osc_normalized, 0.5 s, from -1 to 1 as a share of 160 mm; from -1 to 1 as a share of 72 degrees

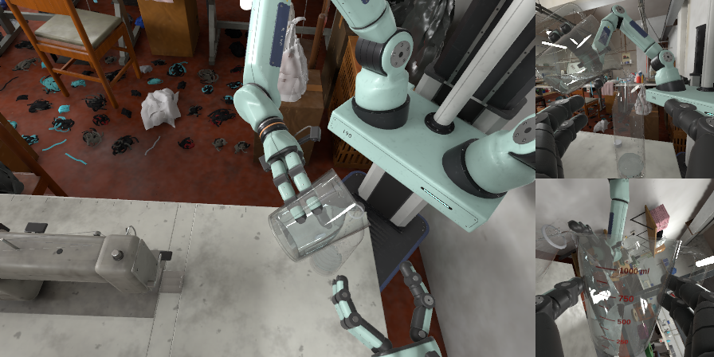R 586 -16 354, 35 93 -11, 49 -8 87, 109, tips 0 -70 177, 15 62 178, -15 60 178. L 559 138 267, -49 -87 5, -87 49 0, 116, tips 0 70 177, 15 -68 178, -15 -68 178. Camera 850 96 850, -42 -37 -83, -72 69 6

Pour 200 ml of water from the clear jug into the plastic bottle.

[0.229, -0.097, -0.170, 0.097, 0.277, -0.016, -0.23, 0.000, 0.000, 0.000, 0.000, 0.000, 0.000, 0.000, 0.000, 0.000, 0.000, 0.000, 0.000, 0.000, 0.000, 0.000, -0.52, 0.000, 0.000, 0.000, 0.000, 0.000, 0.000, 0.000, 0.000, 0.000]
